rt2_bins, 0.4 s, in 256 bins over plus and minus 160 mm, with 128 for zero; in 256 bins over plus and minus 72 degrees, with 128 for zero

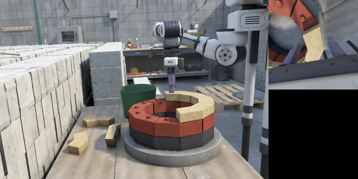R 490 193 180, -1 0 -100, -4 -100 0, 72. Base. Camera 455 1151 389, 19 -96 -22, -98 -18 -5

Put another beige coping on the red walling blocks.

0 171 146 130 129 128 161 88 128 128 128
